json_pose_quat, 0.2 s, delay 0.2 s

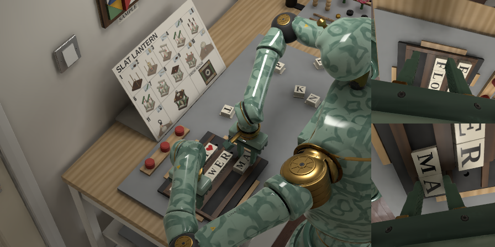R 342 29 49, 0 1 -100, 100 1 0, 33. L 368 290 122, 0 -1 -100, 100 -1 0, 44. Base. Camera -166 949 1457, 41 -50 -76, -81 -58 -5
{"right": {"position": [0.342, 0.029, 0.049], "rotation": [0.004, -0.705, -0.709, -0.002], "gripper": 0.033}, "left": {"position": [0.368, 0.290, 0.122], "rotation": [0.003, 0.710, 0.704, -0.001], "gripper": 0.044}, "base": [0.000, 0.000, 0.000]}

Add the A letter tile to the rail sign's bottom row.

{"right": {"position": [0.342, 0.063, 0.050], "rotation": [0.006, -0.705, -0.709, -0.004], "gripper": 0.044}}
